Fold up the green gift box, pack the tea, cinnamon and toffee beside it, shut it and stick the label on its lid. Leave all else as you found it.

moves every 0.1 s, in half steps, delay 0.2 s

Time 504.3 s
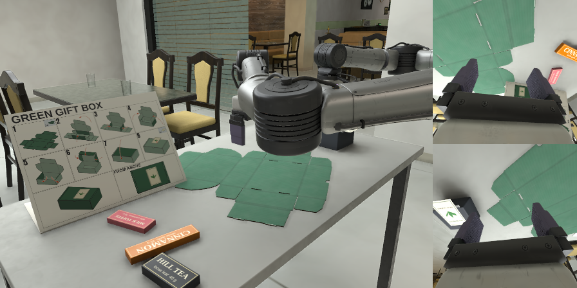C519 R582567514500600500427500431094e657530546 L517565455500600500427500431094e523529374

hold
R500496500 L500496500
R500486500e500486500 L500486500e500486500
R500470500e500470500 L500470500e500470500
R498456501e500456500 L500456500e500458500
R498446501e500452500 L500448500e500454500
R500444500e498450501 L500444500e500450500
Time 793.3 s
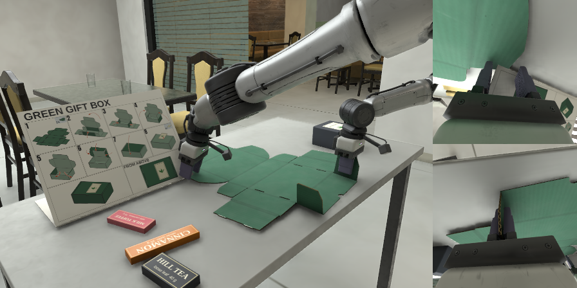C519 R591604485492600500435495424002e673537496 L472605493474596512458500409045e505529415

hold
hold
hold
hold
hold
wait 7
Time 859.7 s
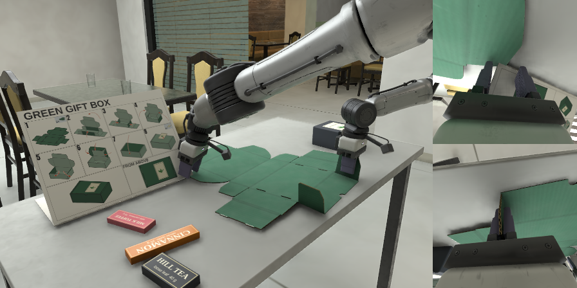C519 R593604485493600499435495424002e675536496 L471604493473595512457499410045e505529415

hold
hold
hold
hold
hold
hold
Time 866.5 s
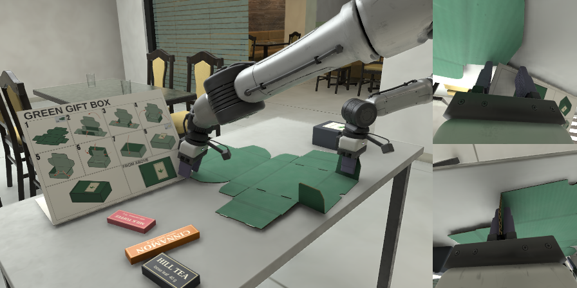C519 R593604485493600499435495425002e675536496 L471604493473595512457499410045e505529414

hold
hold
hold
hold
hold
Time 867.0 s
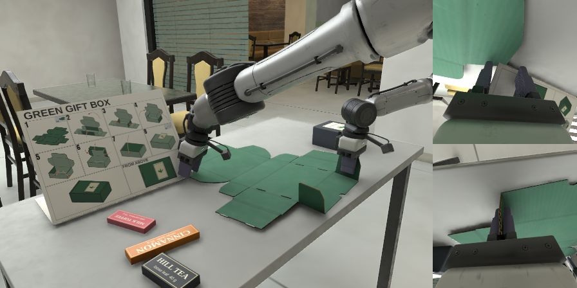C519 R593604485493600500435495424002e675536497 L471604493473595513457499410045e505529414

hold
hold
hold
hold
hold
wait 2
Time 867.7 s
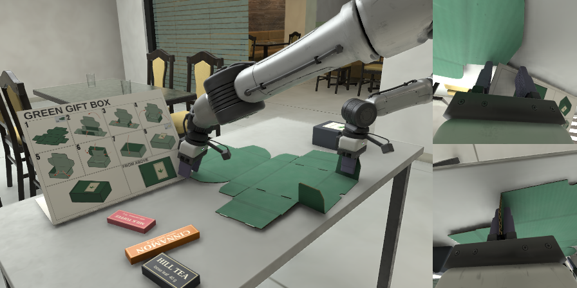C519 R593604485493600500435495424002e675536496 L471604493473595513457499410045e505529414

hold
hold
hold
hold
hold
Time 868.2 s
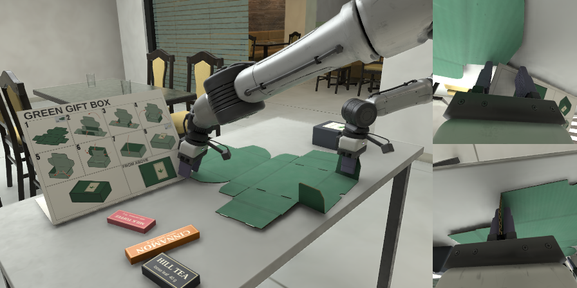C519 R593604485493600500435495425002e675536497 L471604493472595513457499410045e505529414

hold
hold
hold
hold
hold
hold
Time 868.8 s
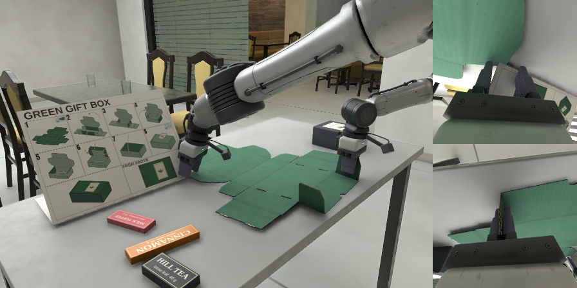C519 R593604485493600500435495424002e675536497 L471604493472595512457499410045e505529414

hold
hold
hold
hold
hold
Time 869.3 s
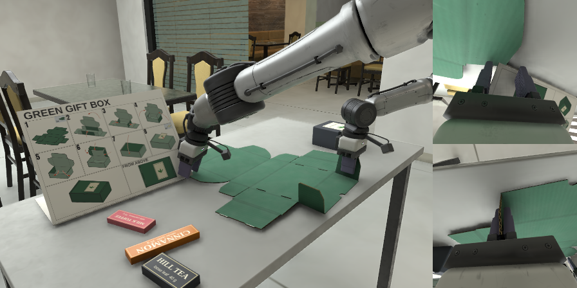C519 R593604485493600500435495425002e675536497 L471604493472595512457499410045e505529415

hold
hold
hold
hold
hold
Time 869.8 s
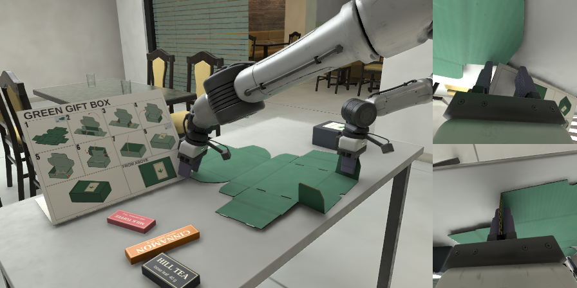C519 R593604485493600500435495424002e675536497 L471604493472595512457499410045e505529414

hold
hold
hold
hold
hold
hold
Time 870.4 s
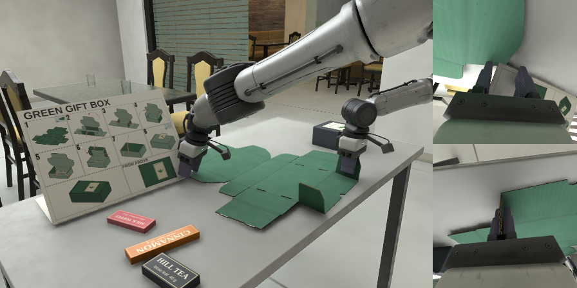C519 R593604485493600499435495424002e675536496 L471604493472595512457499410045e505529414

R540512507
R539512514502506484500
R541512518
R542512521503504485500
R542512521
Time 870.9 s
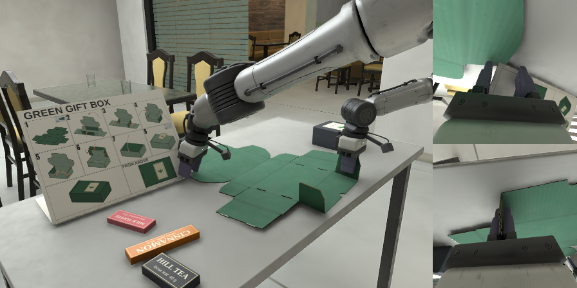C519 R593604486493600499435495424002e675536497 L471604493472595512457499410045e505529415

R542512521502504484500
R543512516
hold
hold
hold
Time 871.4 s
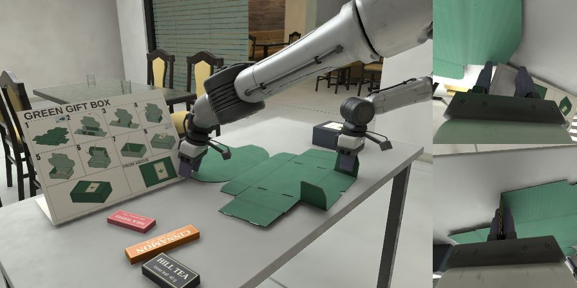C519 R594604489493600499437495422002e675535497 L471604493473595512457499410045e505529415

hold
hold
hold
R540512502501508486500
hold
hold
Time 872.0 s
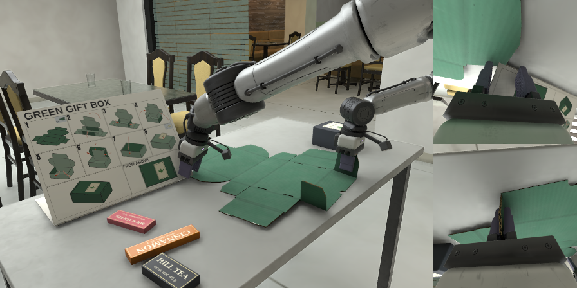C519 R594604490493600499437495422002e675535497 L471604493473595512457499410045e505529415

hold
hold
hold
hold
hold
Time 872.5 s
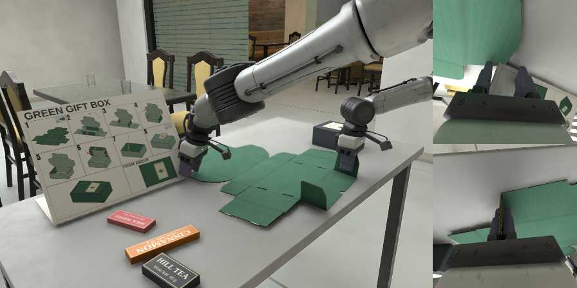C519 R594604490493600499437495422002e676535497 L471604493473595512457499410045e505529415

hold
hold
hold
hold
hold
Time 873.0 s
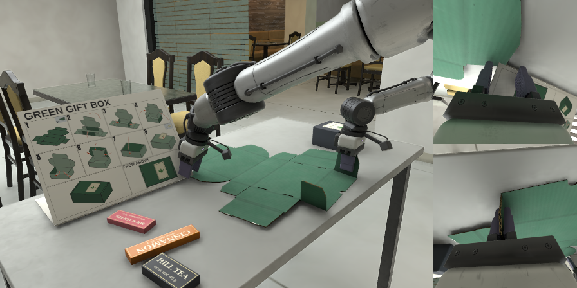C519 R594604490493600499437495422002e676535497 L471604493473595512457499410045e505529415

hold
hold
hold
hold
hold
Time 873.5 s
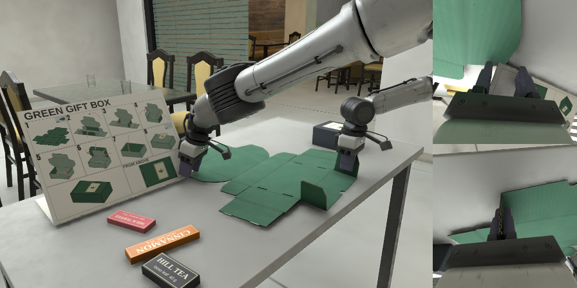C519 R594604490493600499437495422002e676535497 L471604493473595512457499410045e505529415

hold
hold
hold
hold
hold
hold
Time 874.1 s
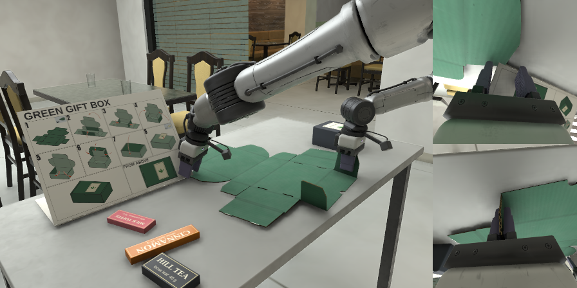C519 R594604490493600499437495422002e676535497 L471604493473595512457499410045e505529415

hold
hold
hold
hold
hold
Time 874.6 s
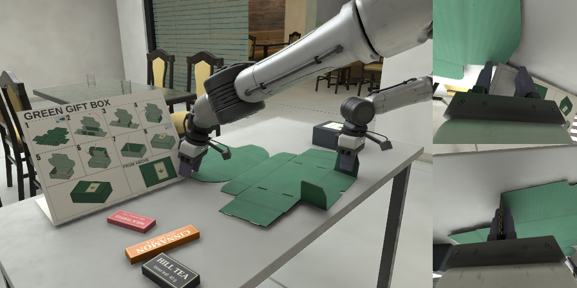C519 R594604490493600499437495422002e676535497 L471604493473595512457499410045e505529415

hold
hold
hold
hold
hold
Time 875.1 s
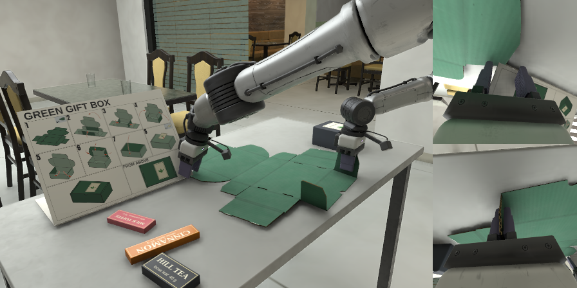C519 R594604490493600499437495422002e676535497 L471604493473595512457499410045e505529415

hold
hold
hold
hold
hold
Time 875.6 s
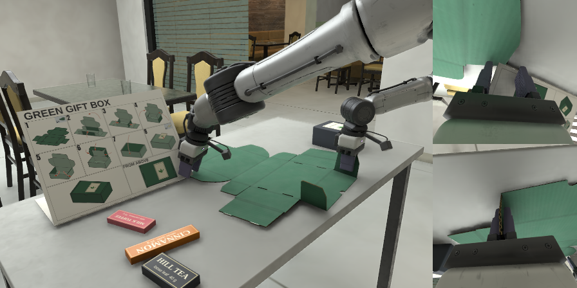C519 R594604490493600499437495422002e676535497 L471604493473595512457499410045e505529415

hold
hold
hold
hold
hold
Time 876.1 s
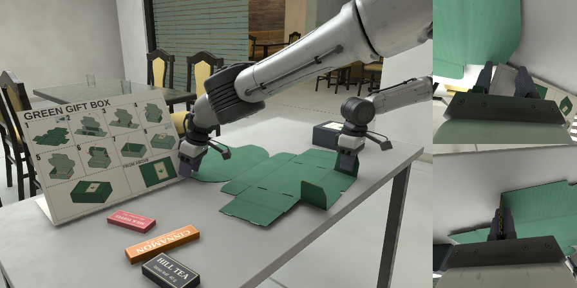C519 R594604490493600499437495422002e676535497 L471604493473595512457499410045e505529415

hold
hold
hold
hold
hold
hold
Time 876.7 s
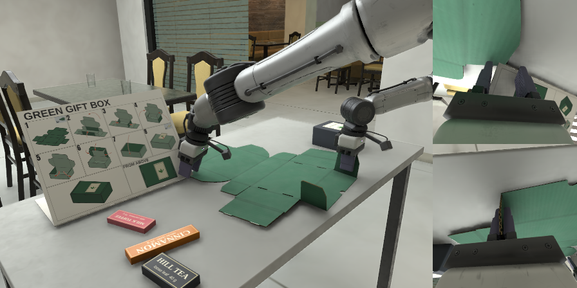C519 R594604490493600499437495422002e676535497 L471604493473595512457499410045e505529415

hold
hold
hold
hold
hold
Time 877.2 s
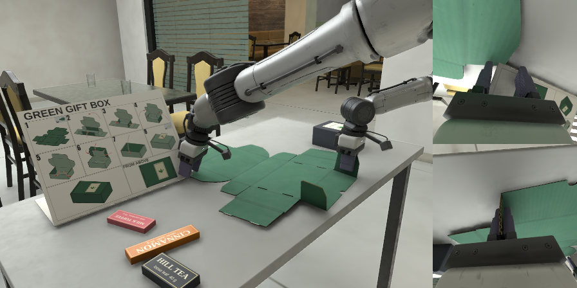C519 R594604490493600499437495422002e676535497 L471604493473595512457499410045e505529415

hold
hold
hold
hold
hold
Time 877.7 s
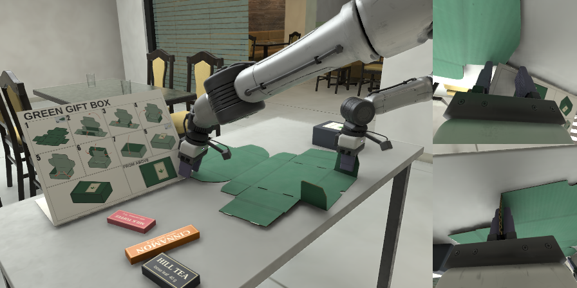C519 R594604490493600499437495422002e676535497 L471604493473595512457499410045e505529415

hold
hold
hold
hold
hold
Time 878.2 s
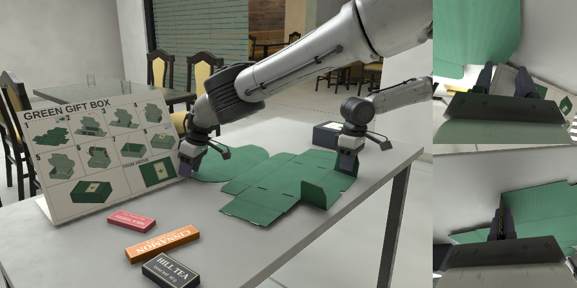C519 R594604490493600499437495422002e676535497 L471604493472595512457499410045e505529415

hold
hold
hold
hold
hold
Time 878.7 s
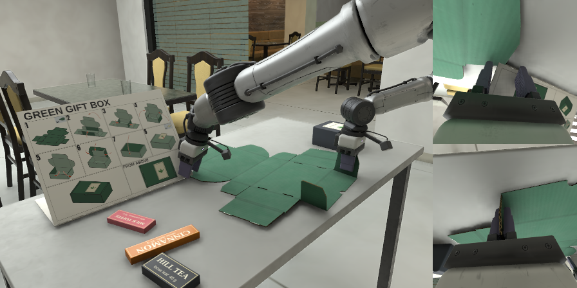C519 R594604490493600499437495422002e676535497 L471604493473595512457499410045e505529415

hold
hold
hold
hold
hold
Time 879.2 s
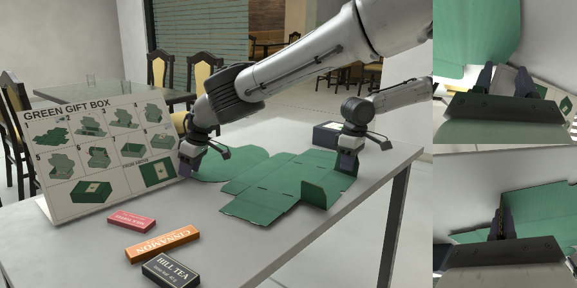C519 R594604490493600499438495422002e676535497 L471604493473595512457499410045e505529415

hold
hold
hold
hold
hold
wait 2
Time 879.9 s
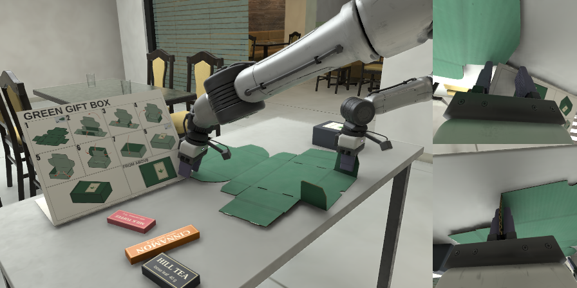C519 R594604490493600499437495422002e676535497 L471604493473595512457499410045e505529415

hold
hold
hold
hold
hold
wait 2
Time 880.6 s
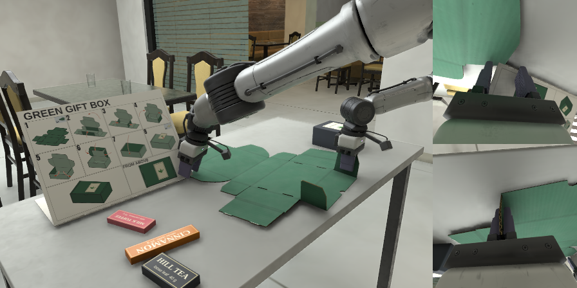C519 R594604490493600499437495422002e676535497 L471604493473595512457499410045e505529415

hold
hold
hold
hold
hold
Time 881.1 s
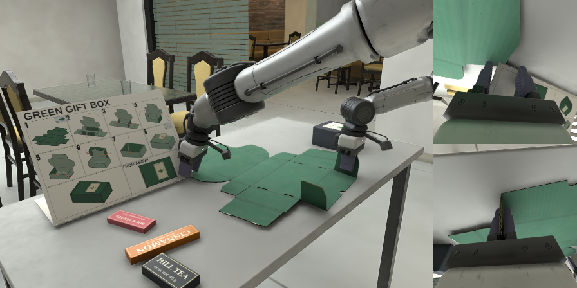C519 R594604490493600499437495422002e676535497 L471604493473595512457499410045e505529415

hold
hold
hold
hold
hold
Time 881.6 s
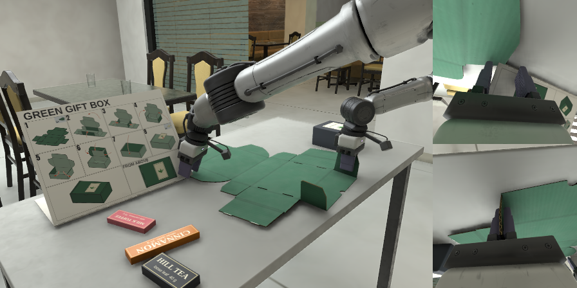C519 R594604490493600499437495422002e676535497 L471604493473595512457499410045e505529415

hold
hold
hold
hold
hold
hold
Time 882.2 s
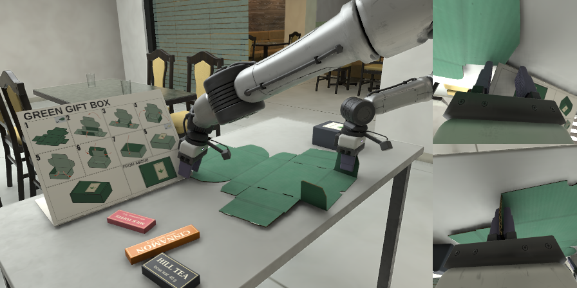C519 R594604490493600499437495422002e676535497 L471604493473595512457499410045e505529415

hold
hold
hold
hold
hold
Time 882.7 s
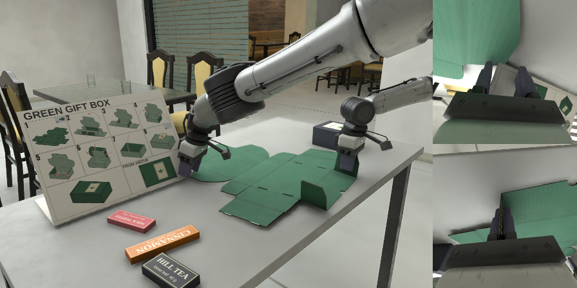C519 R594604490493600499437495422002e676535497 L471604493473595512457499410045e505529415

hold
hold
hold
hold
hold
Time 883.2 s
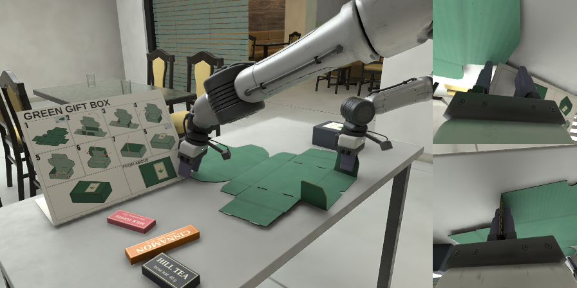C519 R594604490493600499437495422002e676535497 L471604493472595512457499410045e505529415

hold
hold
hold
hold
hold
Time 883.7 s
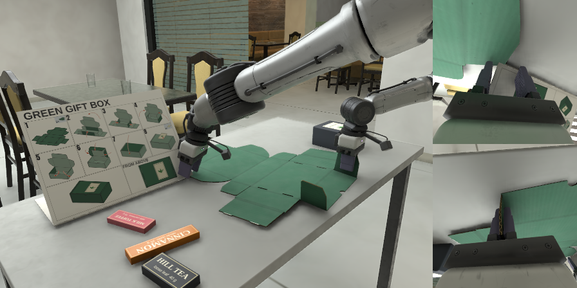C519 R594604490493600499437495422002e676535497 L471604493472595512457499410045e505529415

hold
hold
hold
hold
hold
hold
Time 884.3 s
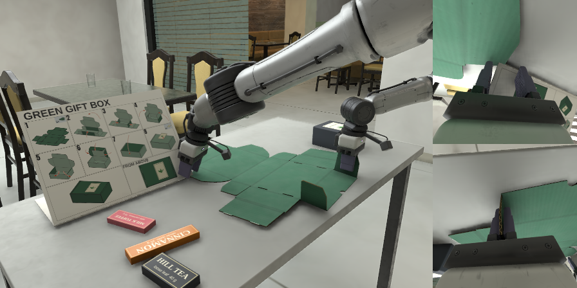C519 R594604490493600499437495422002e676535497 L471604493472595512457499410045e505529415

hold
R538514508
R539514514502506487500
R541512518503504485500
R540512520
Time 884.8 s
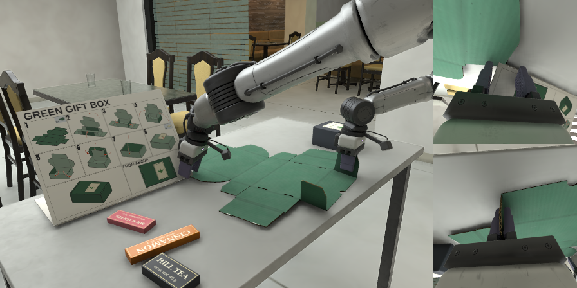C519 R594604490493600499438495422002e676535497 L471604493472595512457499410045e505529415

R542514521503504485500
R542514521
R541514518
R541514512503506485500
hold
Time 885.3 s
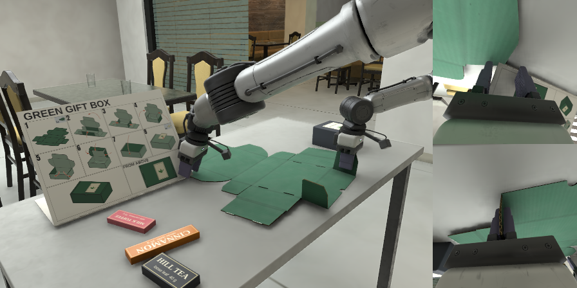C519 R594604493493600499440495420002e676534498 L471604493473595512457499410045e505529415

hold
hold
hold
hold
hold
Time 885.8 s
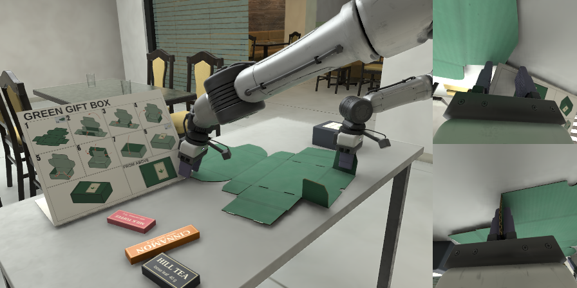C519 R594604494493600499440495420002e676534498 L471604493473595512457499410045e505529415

R541514505
hold
hold
hold
hold
hold
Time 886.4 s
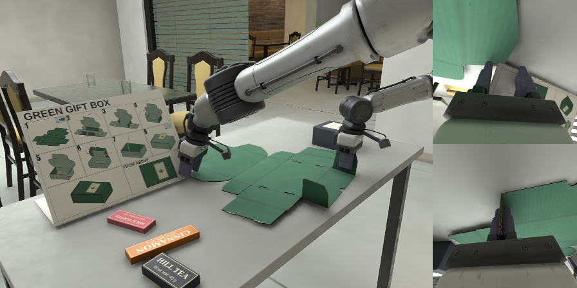C519 R594604494493600499440495420002e676534498 L471604493473595512457499410045e505529415

hold
hold
hold
hold
hold
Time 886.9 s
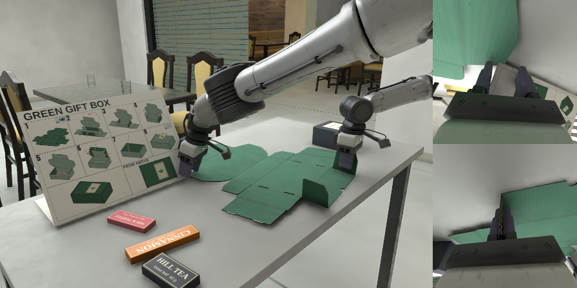C519 R594604494493600499440495420002e676534498 L471604493473595512457499410045e505529415

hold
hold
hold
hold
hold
